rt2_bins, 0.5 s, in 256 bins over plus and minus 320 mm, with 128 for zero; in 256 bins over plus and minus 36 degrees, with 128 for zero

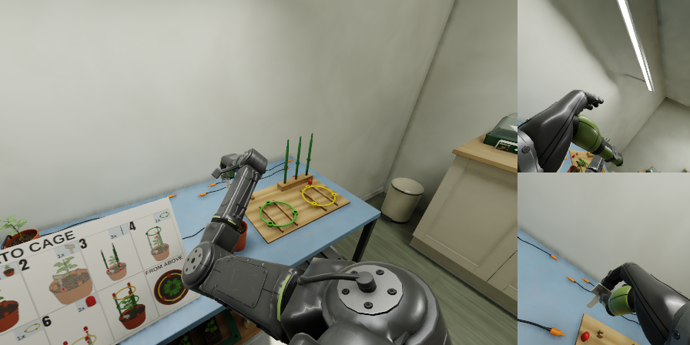R 585 -516 1014, 36 -13 -92, 86 -32 39, 0, tips 16 50 119, 21 63 125, 5 64 126, -10 40 66, -21 39 60. L 400 76 1380, -33 -94 7, -90 29 -34, 96, tips 15 12 123, 21 -106 124, 4 -106 125, -13 -107 122, -28 -104 102. Base. Head -51 31. Camera 80 -70 1442, 53 -67 -52, -78 -62 0

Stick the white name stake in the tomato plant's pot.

0 134 165 149 128 128 128 255 128 128 128 128 128 128 128 128 128 128 128 128 128 128 128 128 128 128 128 128 128 0 128 128 128 128 128 128 128 128 128 128 128 128 128 128 128 128 128 128 128 128
